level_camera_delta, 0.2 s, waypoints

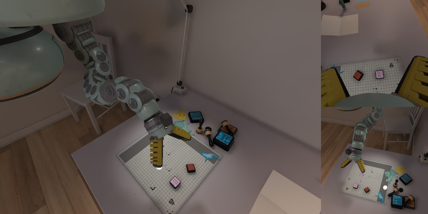R 35 390 243, 52 65 -55, -72 -1 -69, 87. Camera 585, -1 66 76, 100 2 0

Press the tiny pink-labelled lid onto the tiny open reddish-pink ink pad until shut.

R500523500
